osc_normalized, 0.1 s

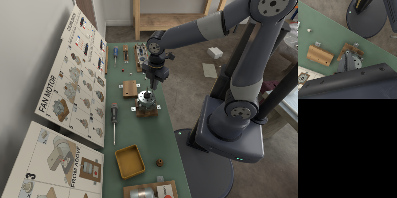R 53 -364 115, 0 0 -100, 28 96 0, 5. Base. Camera 592 -210 652, -63 -20 -75, -36 93 5

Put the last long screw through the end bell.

[-0.001, -0.001, -0.014, 0.000, 0.000, 0.000, 0.99, 0.000, 0.000, 0.000]
